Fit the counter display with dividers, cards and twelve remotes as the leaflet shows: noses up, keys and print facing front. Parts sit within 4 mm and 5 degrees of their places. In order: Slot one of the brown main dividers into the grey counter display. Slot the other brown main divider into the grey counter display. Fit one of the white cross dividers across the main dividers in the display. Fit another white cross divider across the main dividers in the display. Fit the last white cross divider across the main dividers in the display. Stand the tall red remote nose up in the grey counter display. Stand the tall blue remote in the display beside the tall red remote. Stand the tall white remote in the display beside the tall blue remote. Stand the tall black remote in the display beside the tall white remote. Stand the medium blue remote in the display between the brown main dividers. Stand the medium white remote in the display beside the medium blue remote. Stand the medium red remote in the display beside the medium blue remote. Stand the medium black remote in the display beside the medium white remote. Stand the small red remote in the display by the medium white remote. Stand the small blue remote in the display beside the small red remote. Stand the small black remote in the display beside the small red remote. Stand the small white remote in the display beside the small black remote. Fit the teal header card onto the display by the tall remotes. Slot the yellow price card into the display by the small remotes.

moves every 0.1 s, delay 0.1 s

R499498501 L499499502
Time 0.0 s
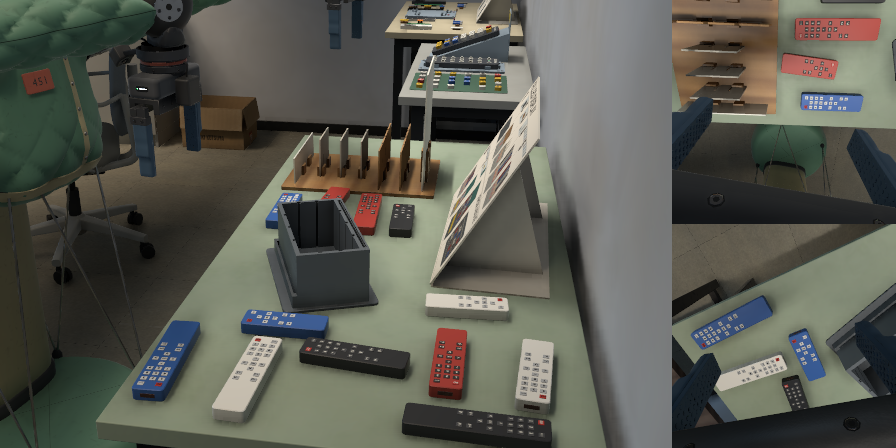C523 R440592521500600500537500593110e325554471 L504574648500600500463500407110e478538771

B500497501
B500490505
R499499501 B501481511
B502471515
B502462519
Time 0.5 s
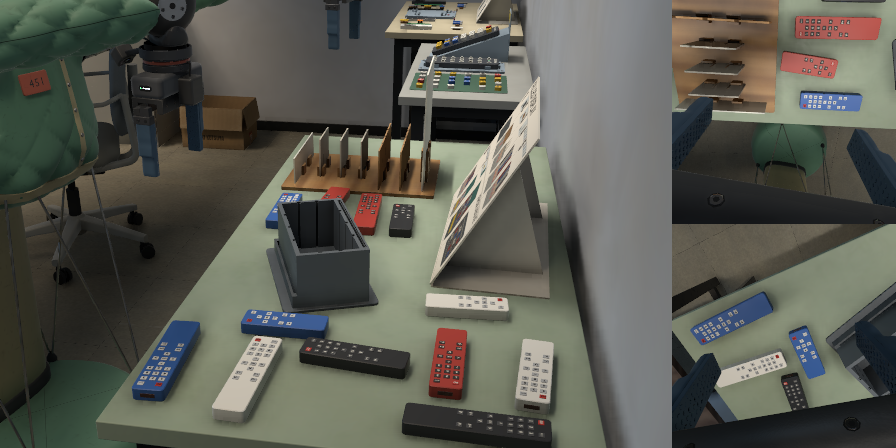C523 R442592518500600500534500594110e328554464 L502574647500600500466500406110e472538768

B503455523
B504450526
B504447527
B504443529
B504444529
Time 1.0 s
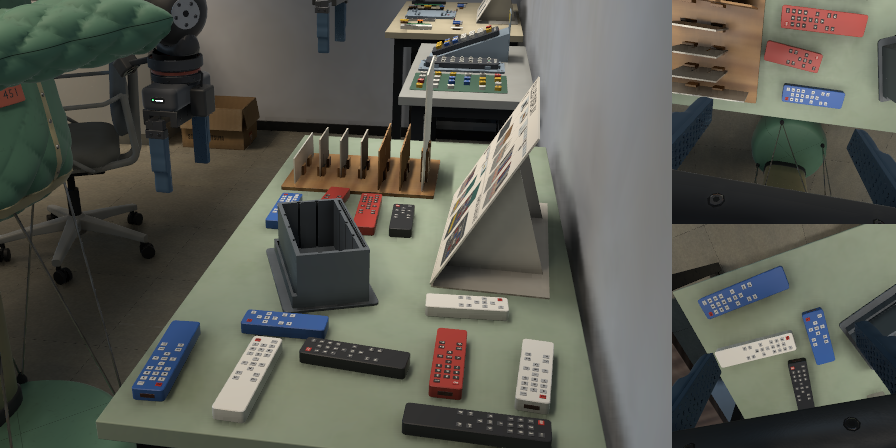C523 R448592504500600500525500597110e340554439 L496574638500600500475500403110e454538756

B504445529
B503448526
B502454523
B502460521
B502468516
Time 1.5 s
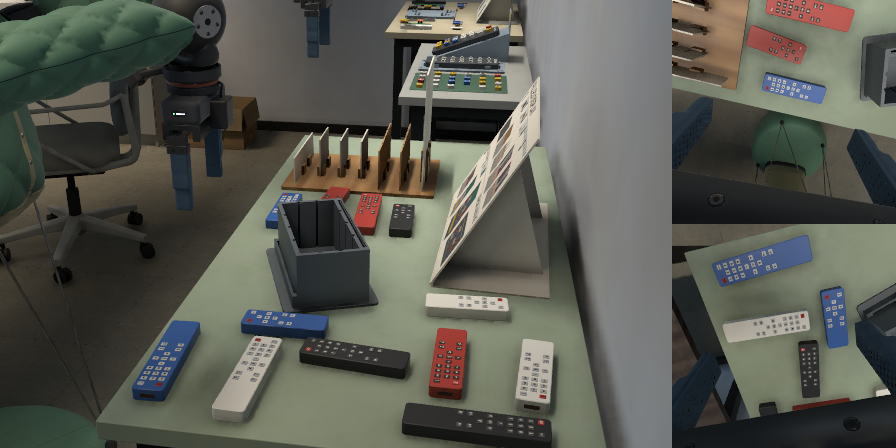C523 R455592491500600500515500599110e355554417 L490574629500600500485500401110e437538743

B502479511
B501488506
hold
hold
hold
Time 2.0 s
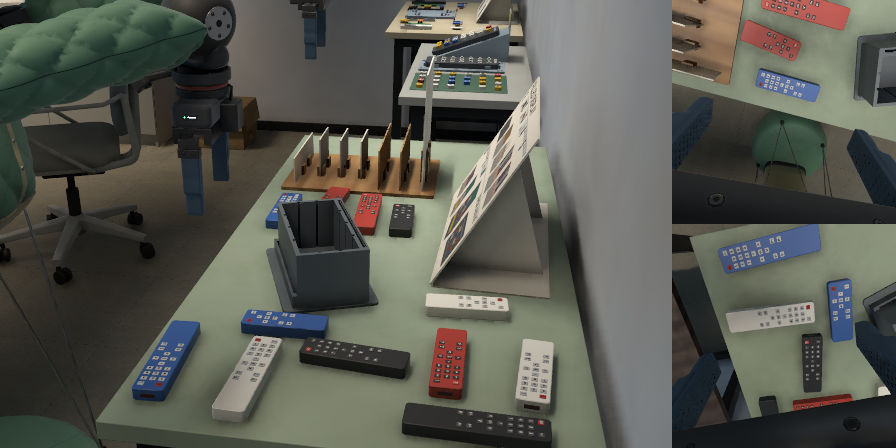C523 R457592489500600500513500599110e358554412 L489574628500600500487500401110e434539740

hold
hold
hold
hold
hold
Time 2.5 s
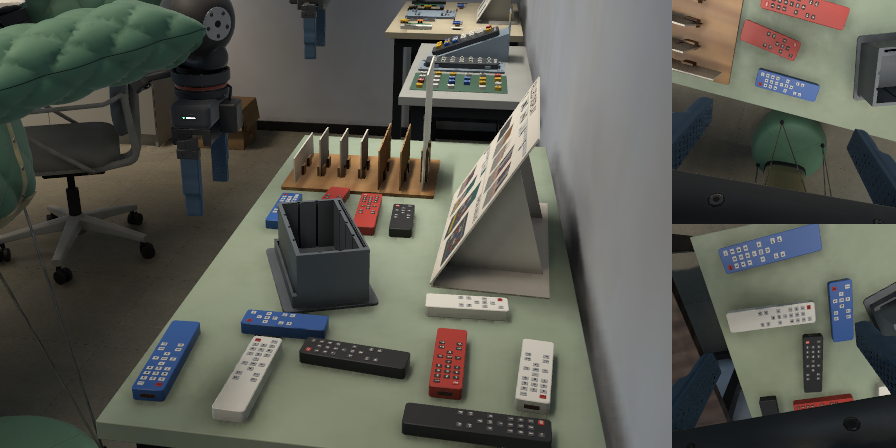C523 R457592488500600500513500599110e358554412 L489574627500600500487500401110e434538739

L504505509500494500460
L511512517500487500460
L518518526500479500460
L523522533500474500460
L526525537500471499460e494513512
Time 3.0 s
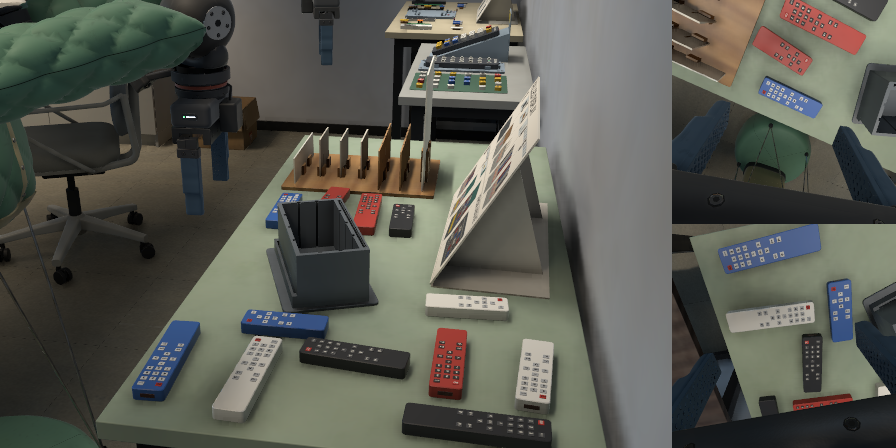C523 R457592488500600500513500599110e358554412 L497582637499600500515501401070e432543744

L527524538500471499460e494511511
L525524536500471499500e496511508
L526526537500470500500
L525526535500471500500
L525527535500471499500
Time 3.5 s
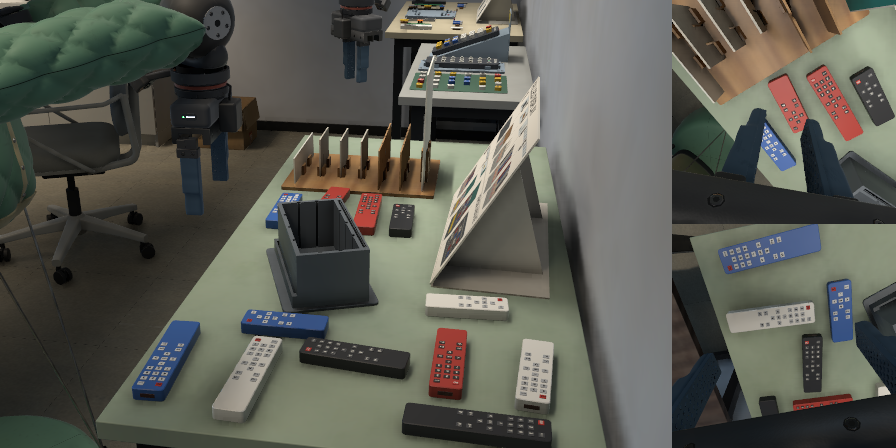C523 R457592488500600500513500599110e358554412 L512596656499600500565501424030e428549751

L525530535500471499500
L523531532500472499500e502512501
L520533528500472499500e504512499
L515534522500474499500e505513498
L510530515500479499500
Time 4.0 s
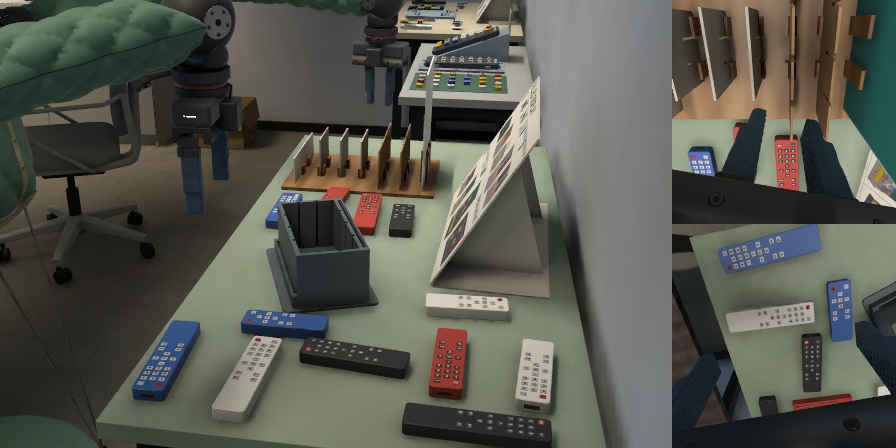C523 R457592488500600500513500599110e358554412 L524615672500600500595500469030e426556754

R499499500 L504521507500486499500
L501511502500493500500
L499502500500498500500
L499498500
hold
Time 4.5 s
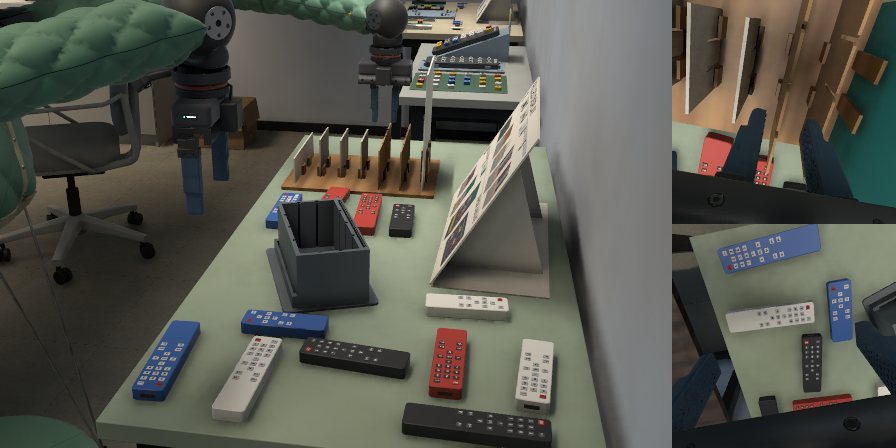C523 R457592488500600500513500599110e358554412 L525621674500600500598500482030e426558754

hold
hold
L498498500
L498497500
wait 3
L499512499
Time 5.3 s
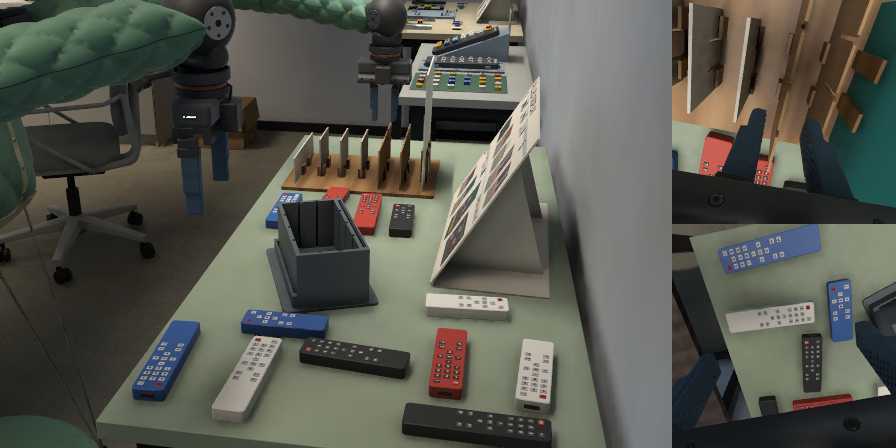C523 R457592488500600500513500599110e358554412 L525620674500600500598500481030e426558754

L499526499
L499530500
L500524500
L499518500
L499511500500500499470e506502494
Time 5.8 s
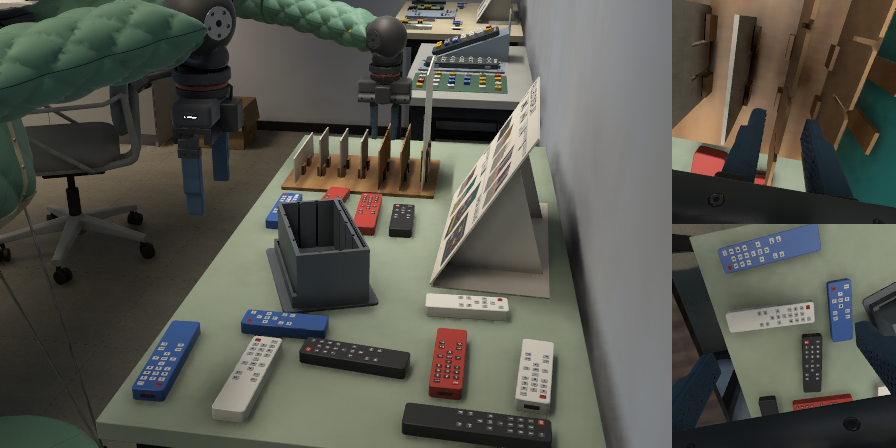C523 R458592488500600500513500599110e358554412 L525633674500600500598500481030e427563754

L499505501e506501494
L499500500
hold
hold
hold
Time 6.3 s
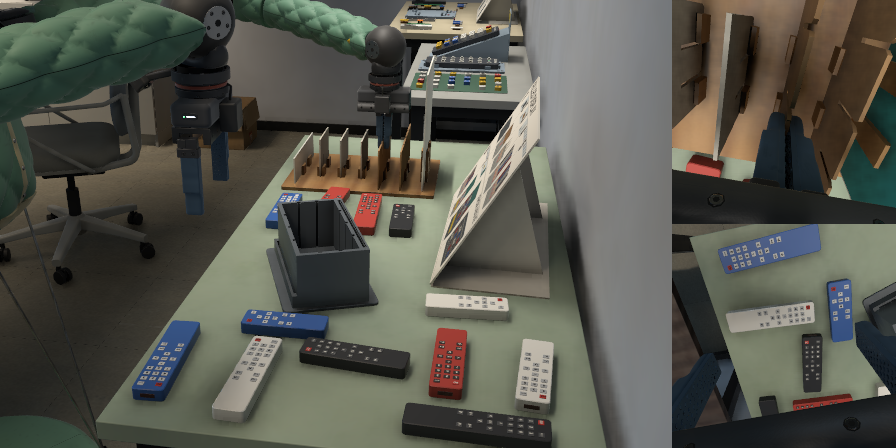C523 R457592488500600500513500599110e358554412 L525636674501600500598499481002e427563754

L499496500
L499486500
L499472499500499500500
L497457492500498500500
L494449482500497500500e509482488
L491450467500496500500e515480481
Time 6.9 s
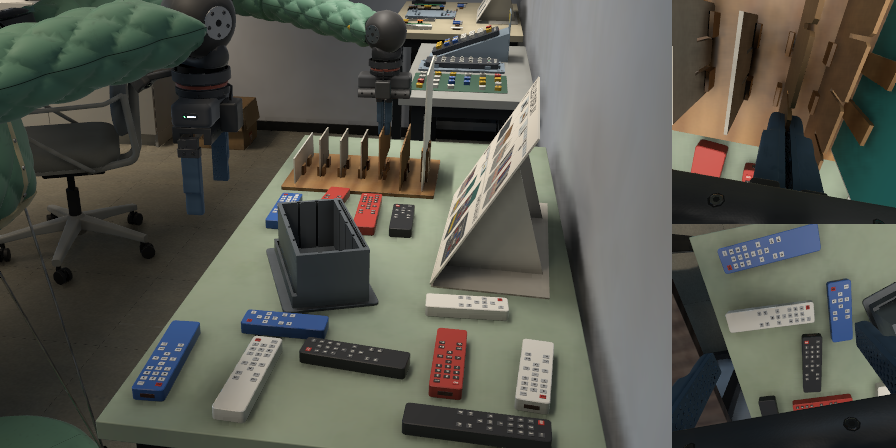C523 R457592489500600500513500599110e358554412 L525622672501600500599499483002e427557753

L488458453500495501500e520482475
L486470446500495501500e523486471
L486475443500495500500e524486468
L485480440500495500500e525487465
L484484439500495500500e526489462
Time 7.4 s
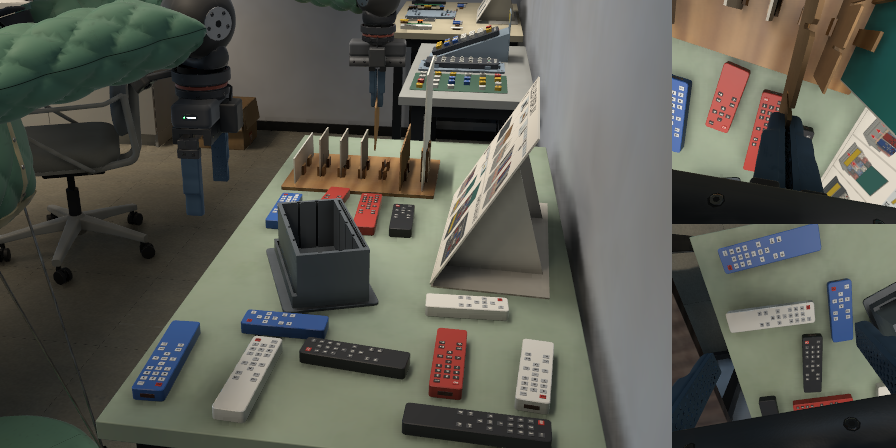C523 R458592488500600500513500599110e358554412 L518604644500600500600500493002e437547739

L484488440500495500500e525491461
L484491439499496500500e525492458
L484493439499496500500e525495456
L484495439500495500500e524495454
L484498438500495500500e524495450
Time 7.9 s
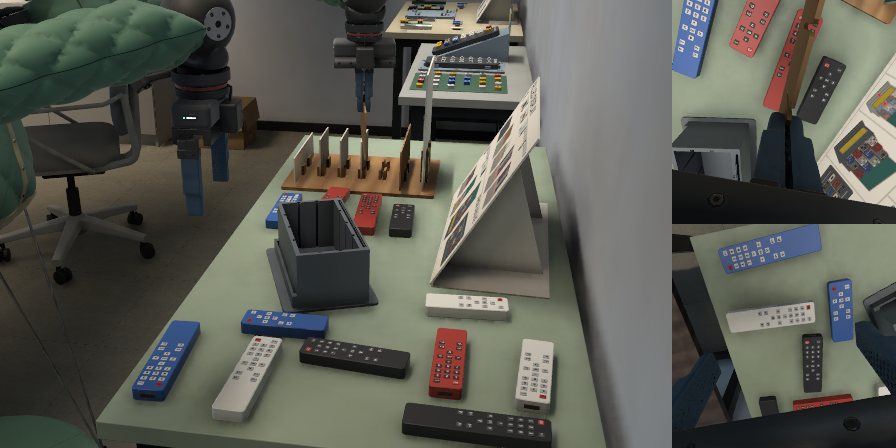C523 R457592488500600500513500599110e358554412 L510599611500600500600500502002e448541719

L484500438499495500500e522497450
L484502438499495500500e521499447
L485504440499495500500e519501447
L484507440499496500500
L484509441500496499500
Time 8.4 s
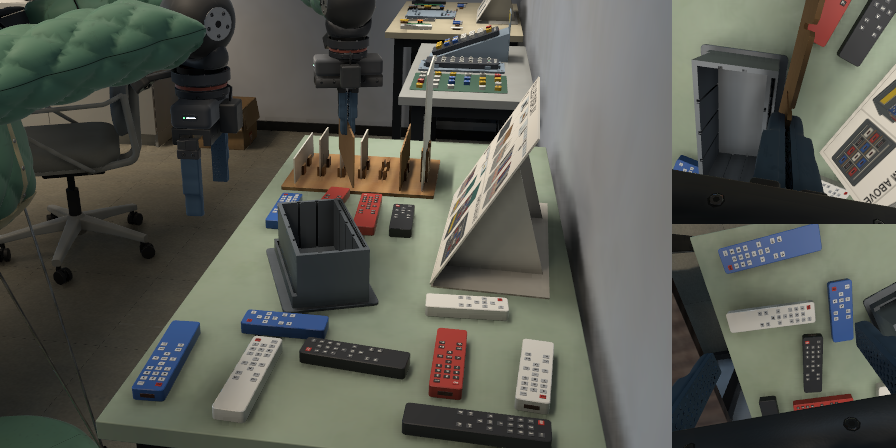C523 R457592488500600500513500599110e358554412 L502601576500600500599500511002e458539692

L486513446500495499500
L487517452499496500500
L492519469499497500500
L495517485e505509478
L497509496e503506488
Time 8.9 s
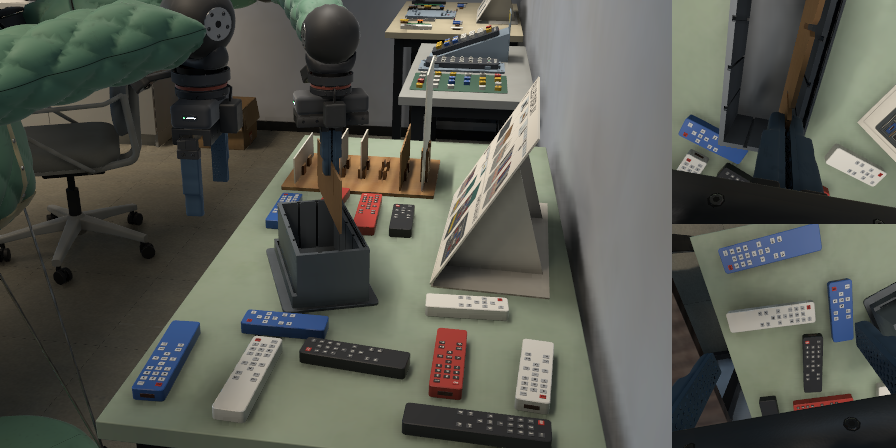C523 R457592488500600500513500599110e358554412 L496610552500600501598500518002e462542673

hold
hold
L499499501500499500500
hold
L500499501500500500500
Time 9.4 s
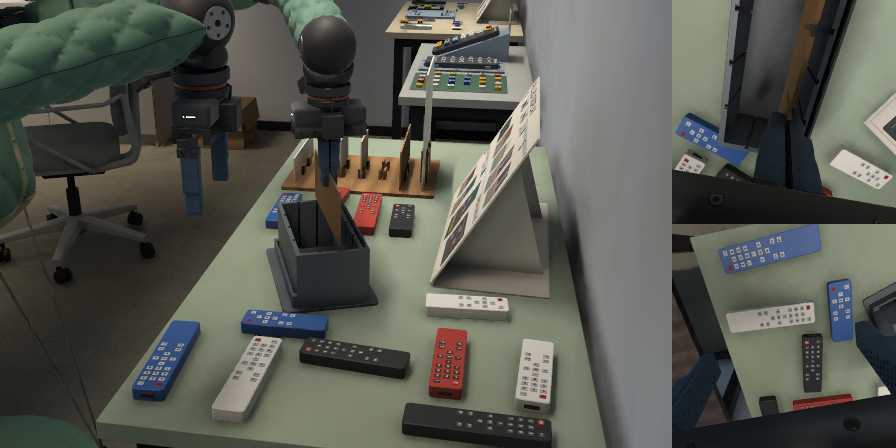C523 R457592488500600500513500599110e358554412 L495612551500600500598500519002e462542673

hold
L499502502
L499505503
L500506502
L499504501
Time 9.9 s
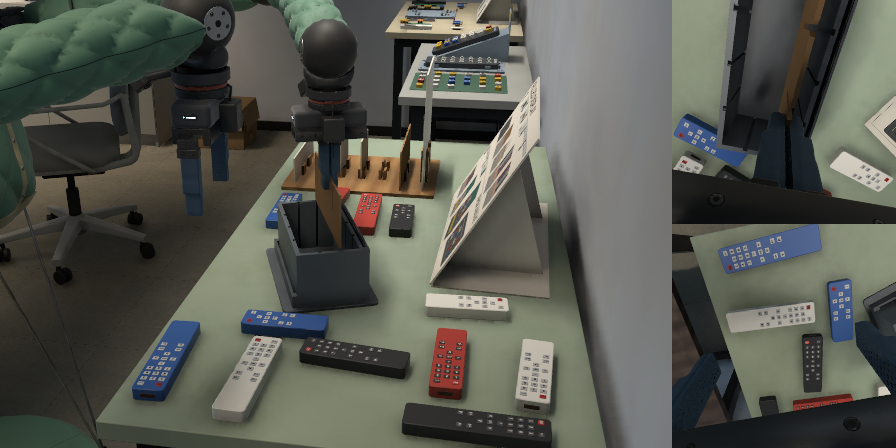C523 R457592488500600500513500599110e358554412 L496614551500600500598500519002e462543673

L496502500
L495500500
L501499502
L506500503
L500500501
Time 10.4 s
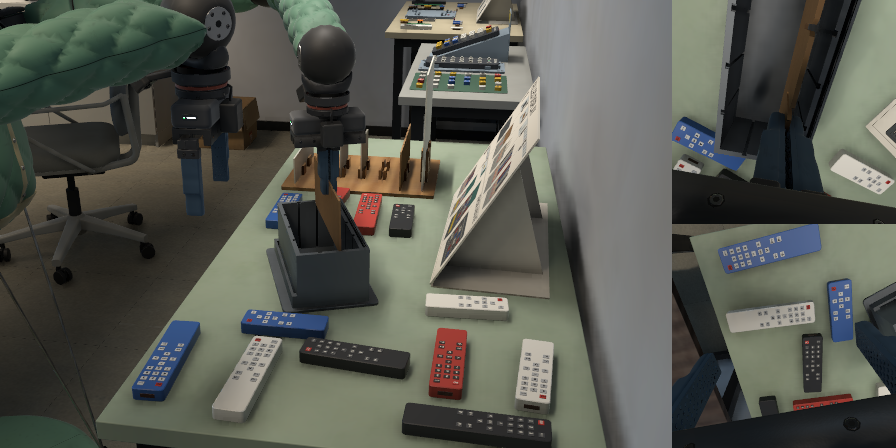C523 R457592488500600500513500599110e358554412 L496615551500600500598500519002e463545673

L493501500
L498500501
L506499502
L503499502
L498499501500500499500
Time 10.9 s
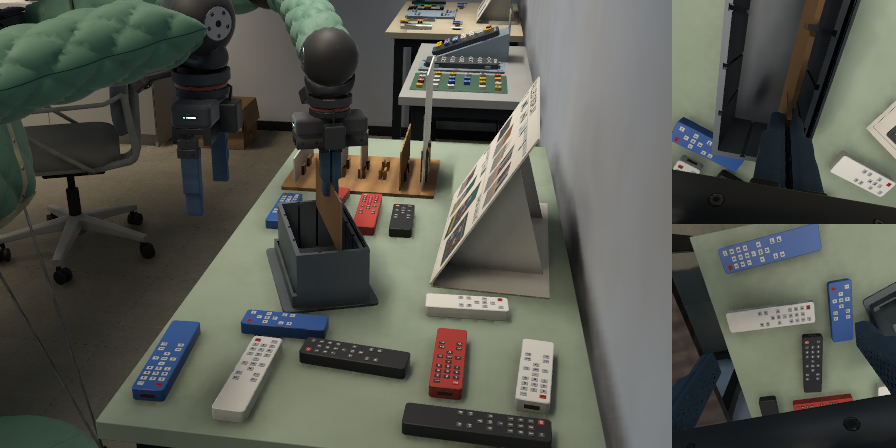C523 R457592488500600500513500599110e358554412 L496616551498600500598502519002e463545673

L497499501
hold
L498498501
hold
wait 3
L499498502
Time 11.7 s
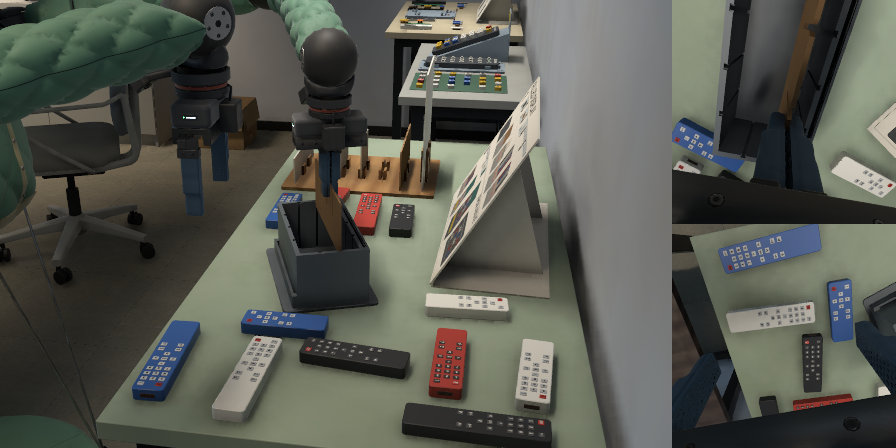C523 R457592488500600500513500599110e358554412 L495616551500600500598500519002e463545673

hold
hold
hold
L499509502
L499520502
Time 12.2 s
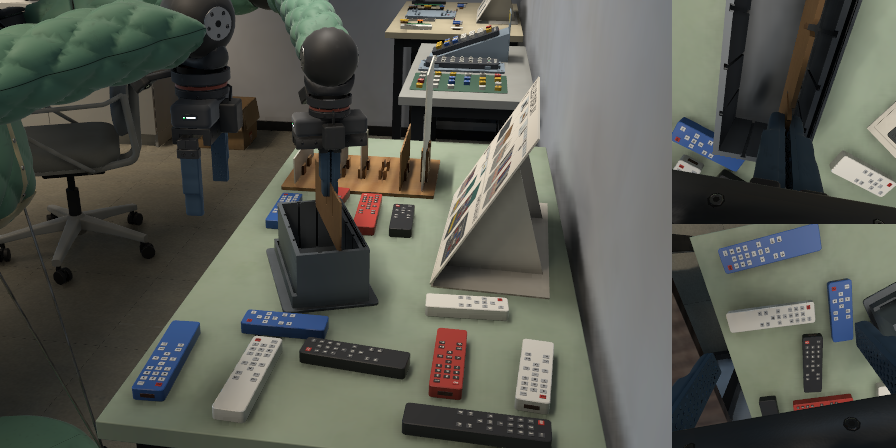C523 R457592488500600500513500599110e358554412 L495617551500600500598500519002e463546674

L499529502
L499530502
L499529502
L499525502e504516490
L499519501
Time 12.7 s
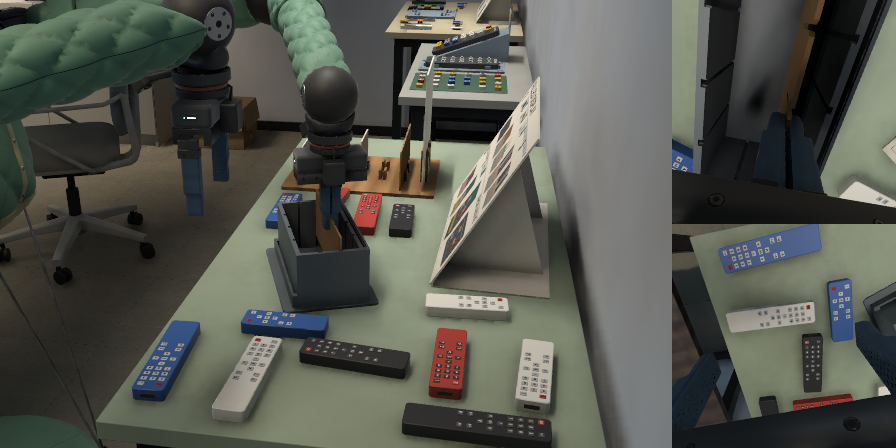C523 R457592488500600500513500599110e358554412 L496634552500600500598500519002e465554673

L499510501500500500511
hold
hold
L499499501
L499499501
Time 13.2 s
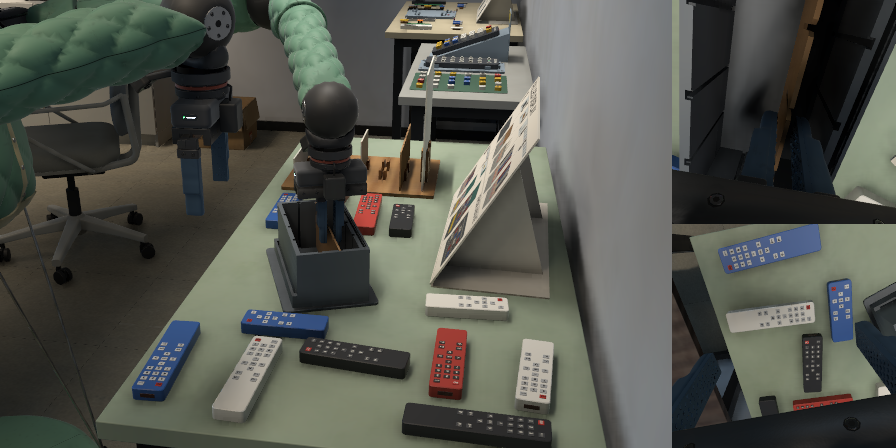C523 R457592488500600500513500599110e358554412 L496637552500600500598500519013e465555672

hold
hold
L499486501
L500472502500498499500
L502465508500491495500
L506465515500482492500
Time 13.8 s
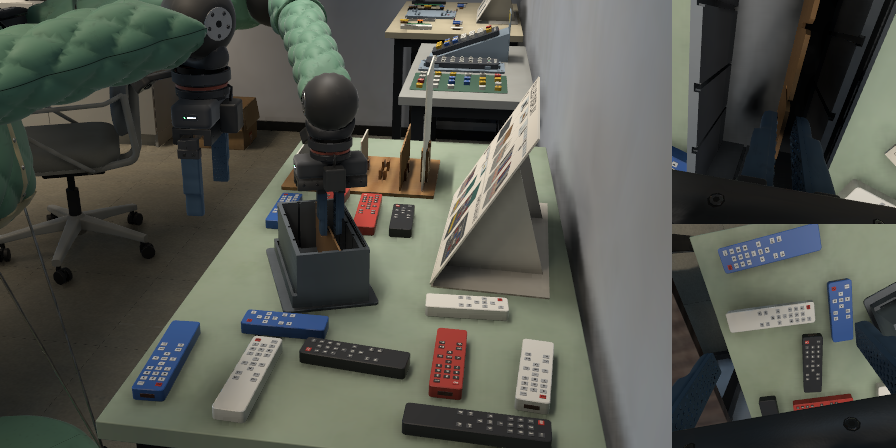C523 R457592488500600500513500599110e358554412 L496630552501600500598499521013e464550674

L511471524500476490500
L514480531500474488517e492478516
L516487536500474488500
L517489537500473488500
L517491538501472487500
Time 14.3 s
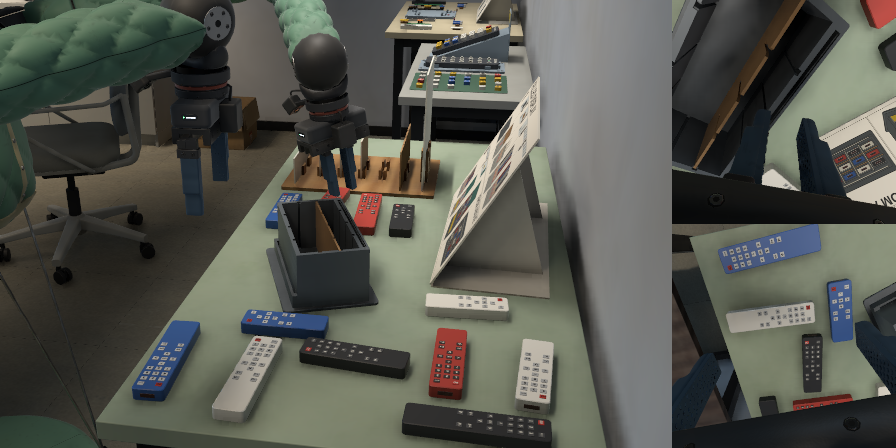C523 R457592488500600500513500599110e358554412 L503618567521598505576481562030e459537686

L515493537501473487500
L515494539500473487500
L515495540500473488500
L515496540500472488500e497495505
L515497539501473488500e498495502
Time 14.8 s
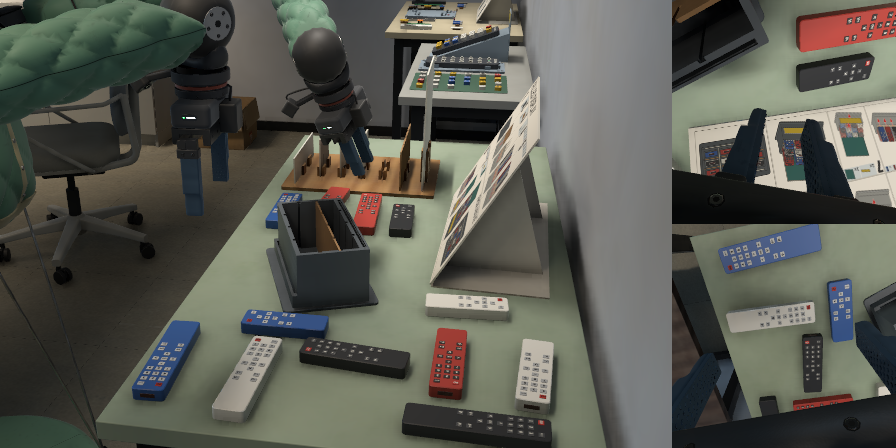C523 R457592488500600500513500599110e358554412 L512616588536591520529468590030e455531694

L514498539501473488500e499498502
L514498539500473487500
L514499541500472487500
L513500541501473488500
L512501540501473488500
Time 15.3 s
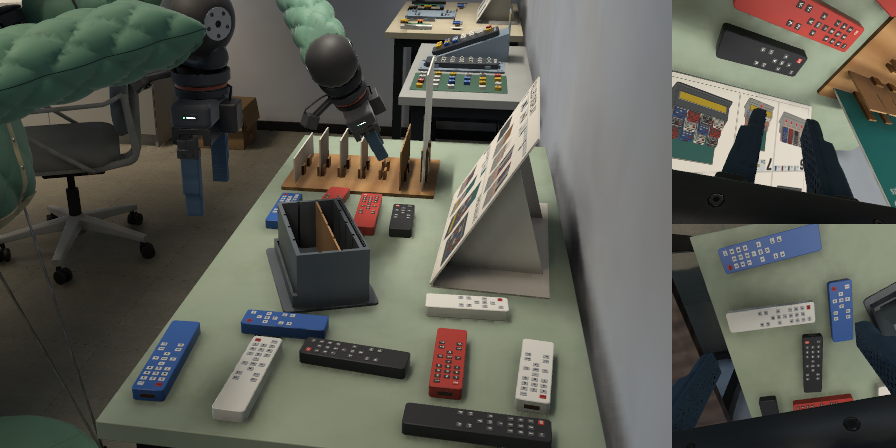C523 R457592488500600500513500599110e358554412 L521615609541582541473468591030e453530699

L511501539501473487500e502505498
L511502539500473488500
L511502539500473488500
L510505539501473488500
L509506538501473488500
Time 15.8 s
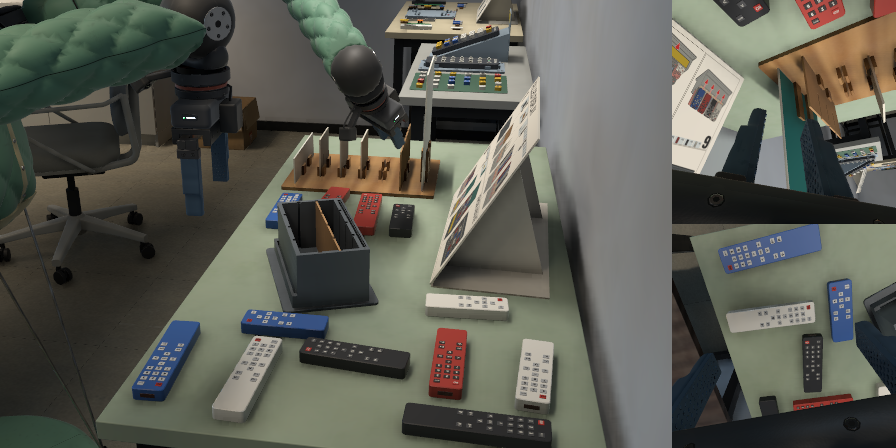C523 R457592488500600500513500599110e358554412 L528617630532573560426479564030e453533702

L509508537500473487500
L507510535500474488500e506515497
L505510530501478490500
L503508523501483492500
L501505512500491495500
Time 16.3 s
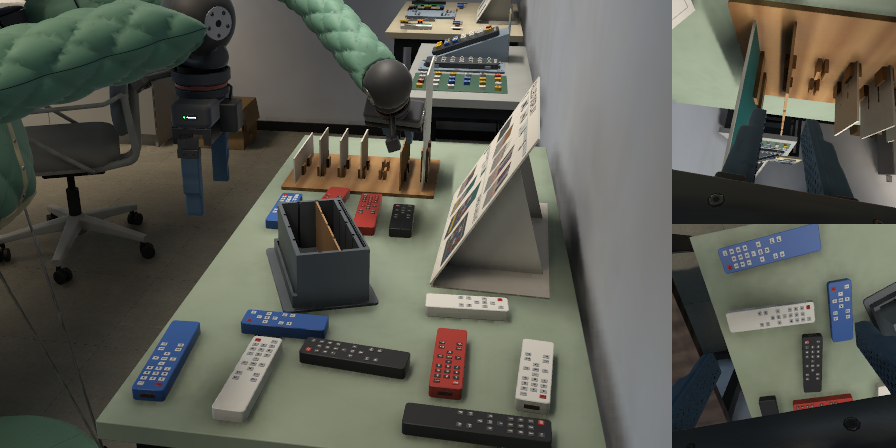C523 R457592488500600500513500599110e358554412 L532623647516567572403498523030e454539704

L499501504
L499498501500500500500
L499498501
L499500503
L501508511
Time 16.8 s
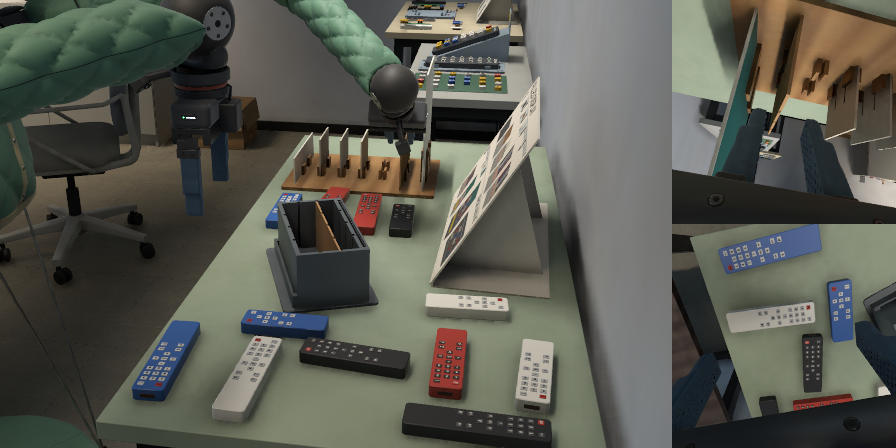C523 R457592488500600500513500599110e358554412 L532624649514567573402500518030e454540705

L503516519
L503519522
L502516520
L502512515
L501507510500500500470
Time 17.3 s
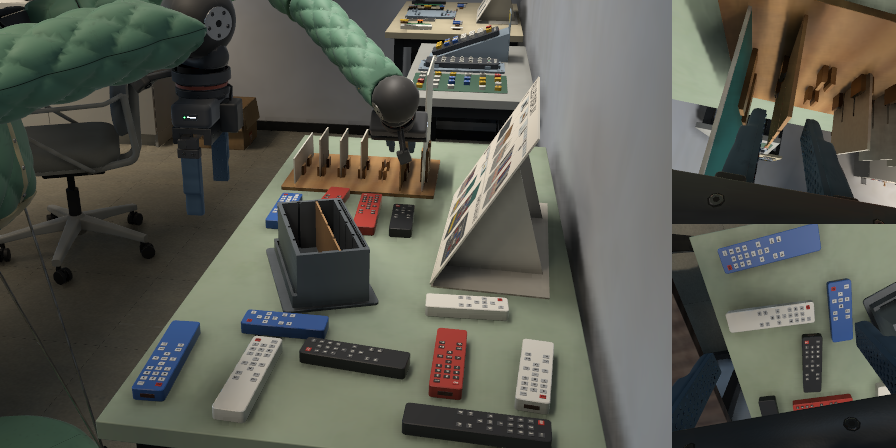C523 R457592488500600500513500599110e358554412 L534632658513567573402500518030e453545710

L500503505
hold
hold
L499496501
L499485501
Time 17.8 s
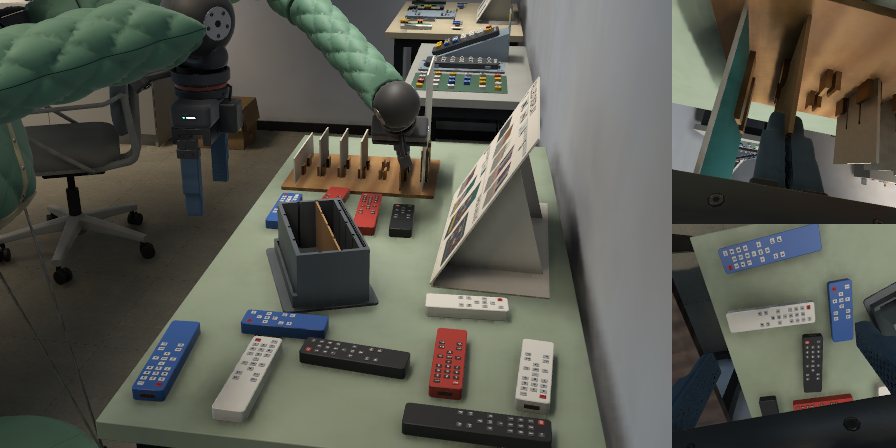C523 R457592488500600500513500599110e358554412 L535634660513567573402500518002e453545710

L497472501499501501500
L490459500495508507500e490481510
L481452500491515514500e482476522
L476448499488520517500
L474448496487522517500
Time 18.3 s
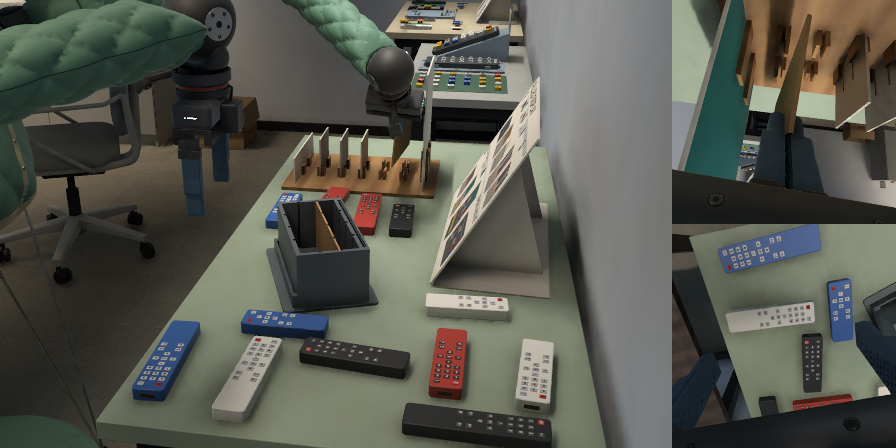C523 R457592488500600500513500599110e358554412 L529615660515575565407489534002e444533722

L473451493488523516500
L471453490488524515500
L470453486488524513500e482490520
L467453482488526512500e483490517
L464456478488527510500e485494515
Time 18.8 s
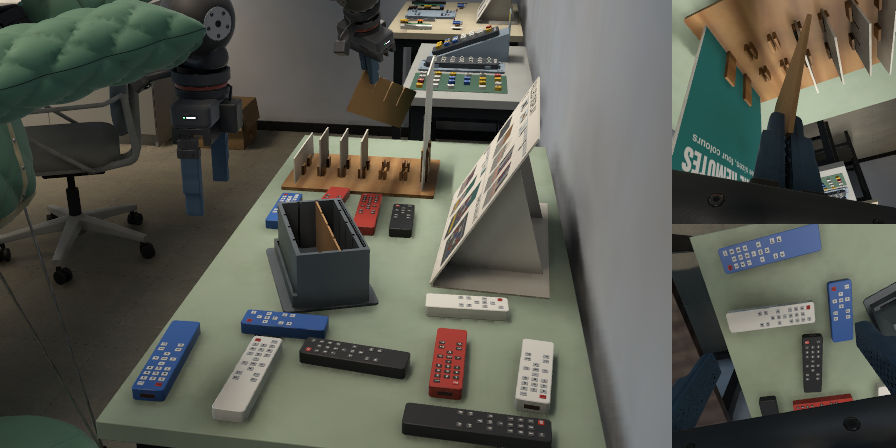C523 R457592488500600500513500599110e358554412 L514589653516591539436479574002e431526737

L463459474488527508500e488498513
L463463469487527507500e492499509
L462469464488528506500
L462476460488528504500
L462482456488528502500
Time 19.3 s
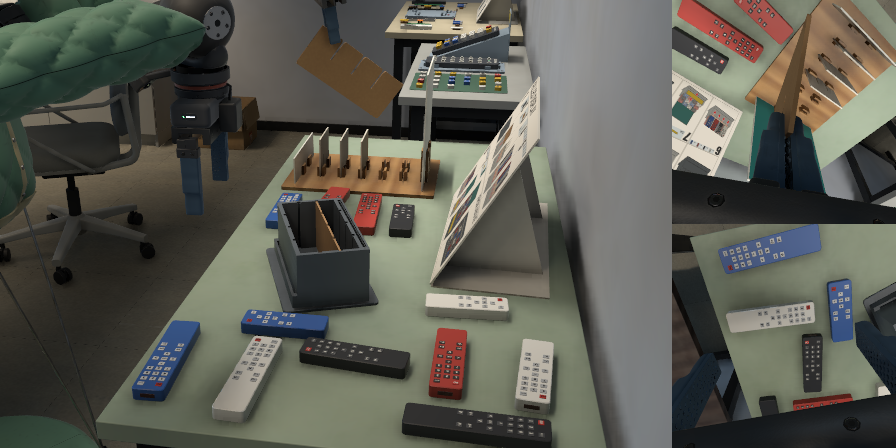C523 R457592488500600500513500599110e358554412 L494569637516598510485493599002e425525743

L463489451487529500500e507506496
L466496449487528499500e511508492
L470504447488528497500e516513489
L474513446488528495500e520518486
L479522445487528493500e522524487
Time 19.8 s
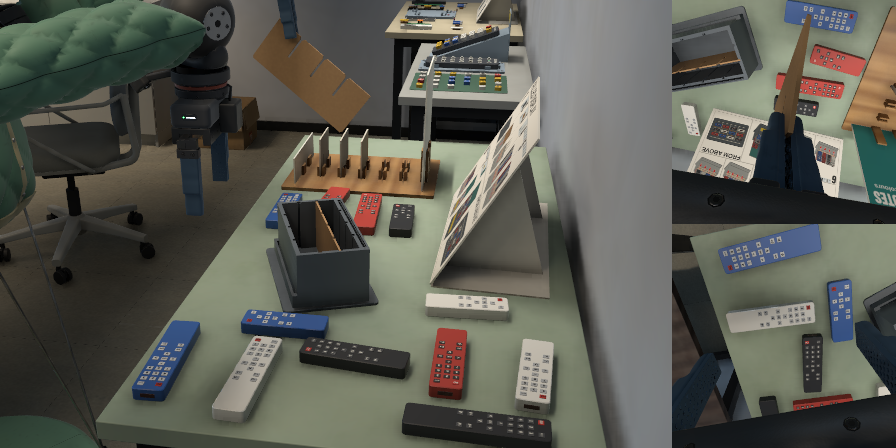C523 R457592488500600500513500599110e358554412 L476567610516597480537513592002e430529740

L486529448487527491500e523529487
L493536452487527490500e524535487
L499541457487526488500e523541488
L507543463487525487500e520545491
L512546468487524485500e517549494
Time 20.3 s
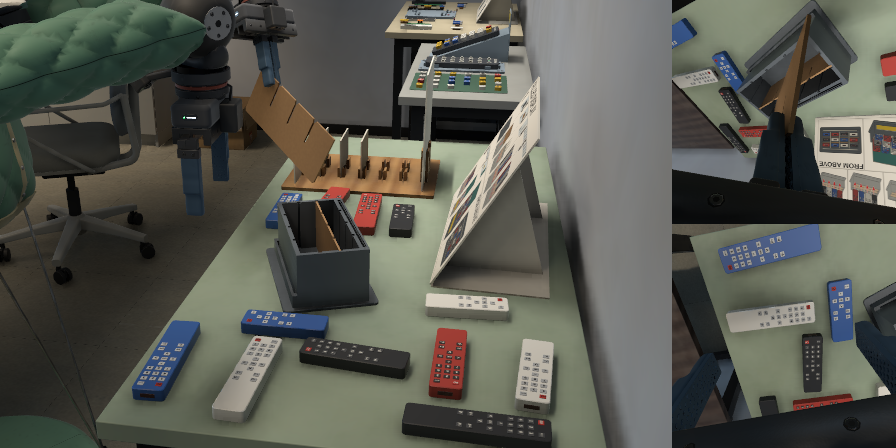C523 R457592488500600500513500599110e358554412 L472585584515586451579519558002e440546734

L518547475487523484500e514552495
L521544482488520484500e510550497
L520538488489516486500e506543499
L516527493492511489500
L509515497496506493500
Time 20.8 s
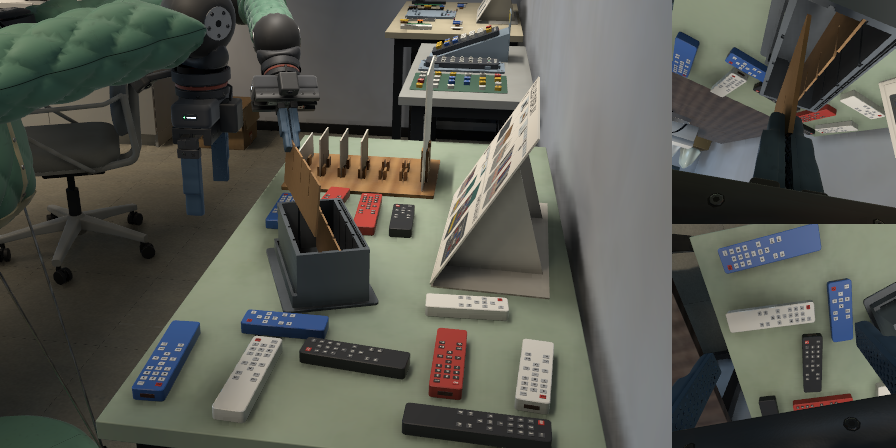C523 R457592488500600500513500599110e358554412 L482607573514569429597503523002e444567734

L502505499498502497500
hold
L499499501500500500500
hold
L499502500
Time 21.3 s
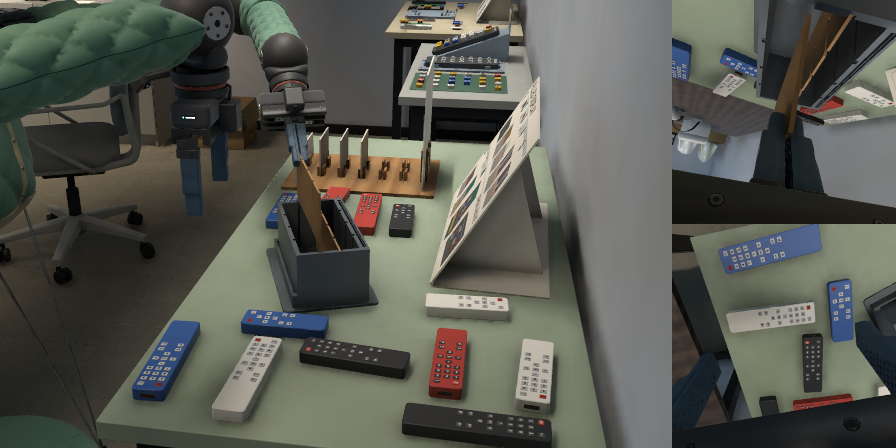C523 R457592488500600500513500599110e358554412 L483610572514567427598499519002e444569734

L499506500
L499506500
L500504501
L502502502
L503501502500500501500
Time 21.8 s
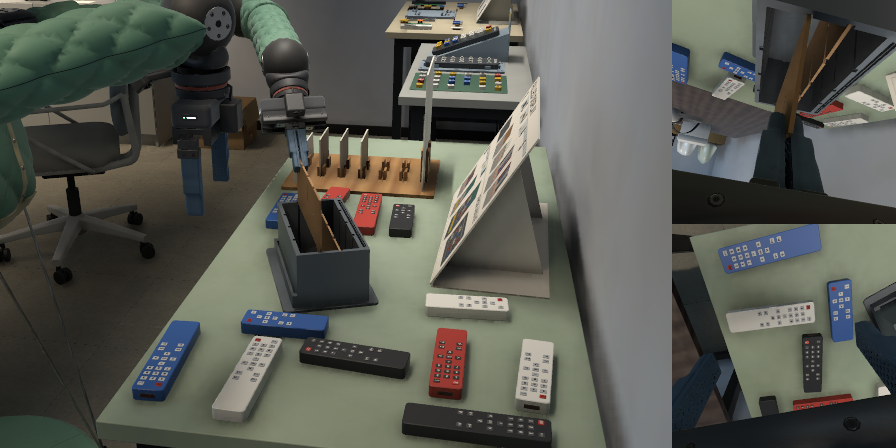C523 R457592488500600500513500599110e358554412 L484613572514567427598500519002e444571734

L497501500
L491502500
L497502501
L506502503
L500501502
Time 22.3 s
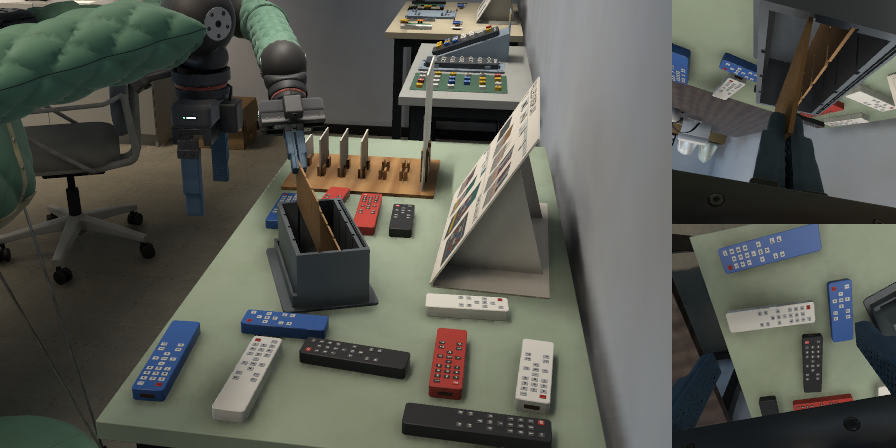C523 R457592488500600500513500599110e358554412 L484614572514567427598500519002e444572734

L492500500
L494500500
L500500502
L502500502
hold
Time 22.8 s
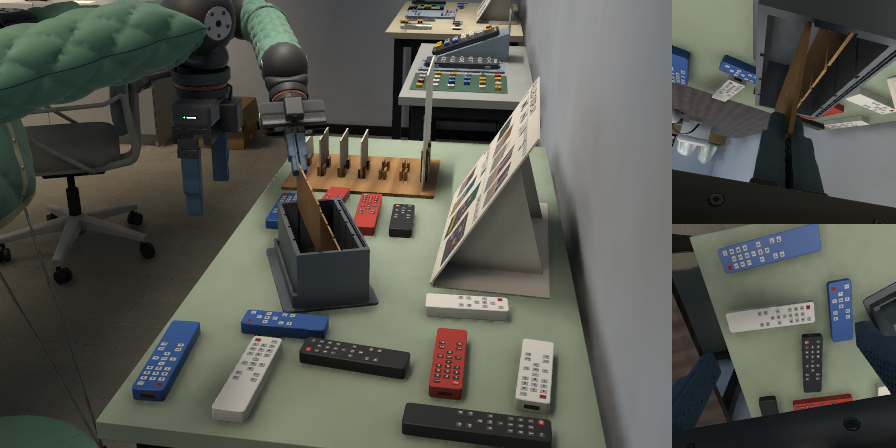C523 R457592488500600500513500599110e358554412 L483615572514567427598500519002e444572734

hold
hold
L499508501e502503498
L498519501
L498528501
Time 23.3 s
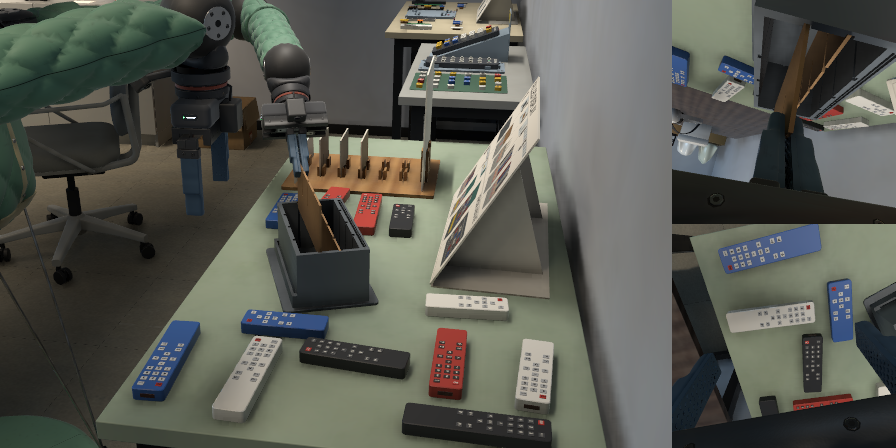C523 R457592488500600500513500599110e358555412 L484618572514567427598500519002e444573734

L499530501
L499529502
L499526501e502515497
L499518501e502510497
L498510501500500499511e502506497
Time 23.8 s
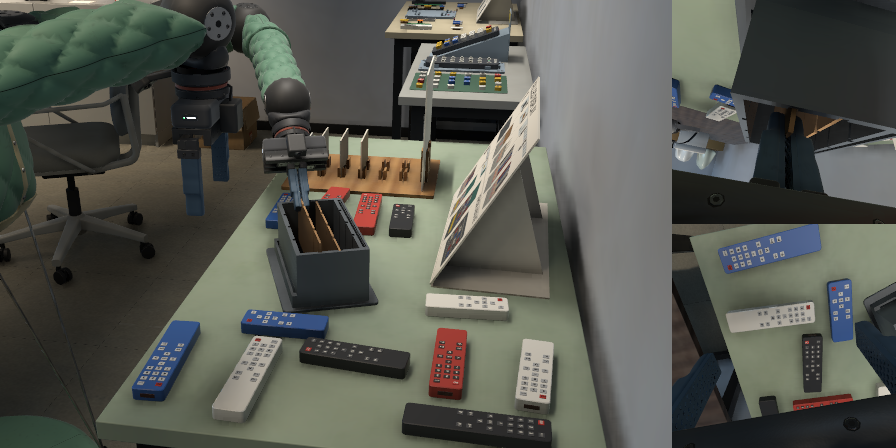C523 R457592488500600500513500599110e358554412 L484633571513567427598501519002e445580733

L498505501
L499499501500500500500
hold
hold
L499498501
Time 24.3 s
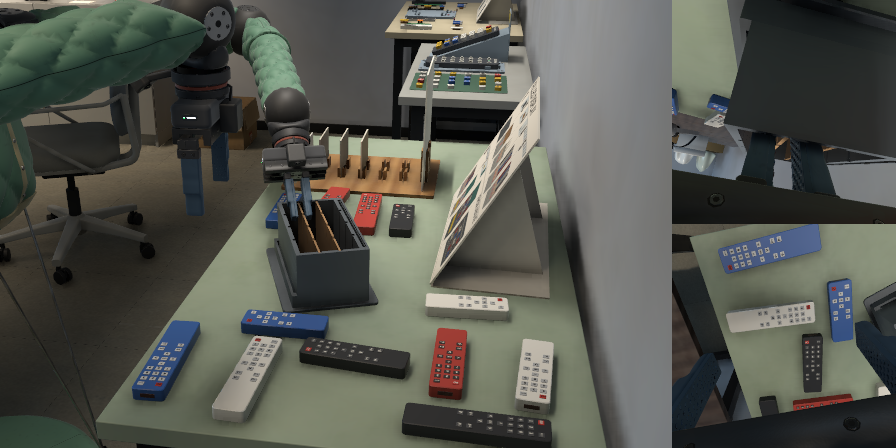C523 R457592488500600500513500599110e358554412 L483635572514567427598500519013e445581733

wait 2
L499487501
L499474503
L500464513504502500500
L500462526508503500500e493475510
L502465542510504500500e486474519
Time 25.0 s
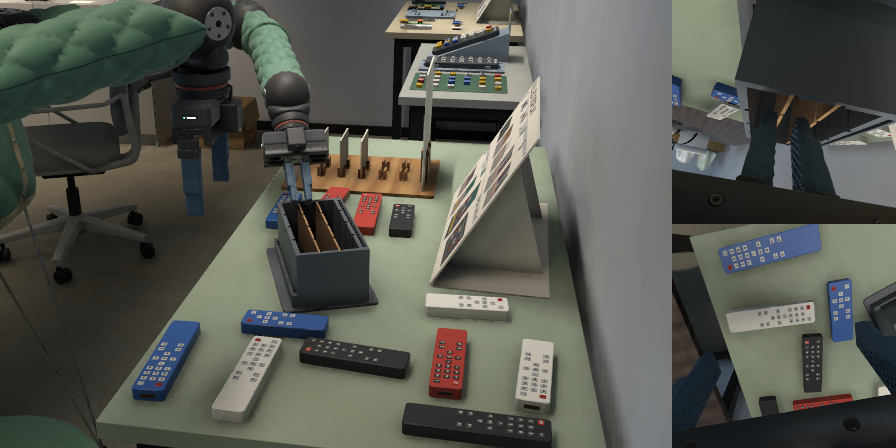C523 R457592488500600500513500599110e358554412 L484624575513570430599499517013e442573737

L503476554512505500517e481483525
L503483560513506500500e479488526
L503487562513506501500e478488525
L504490564513505501500e478491523
L505492565513505500500e478494522
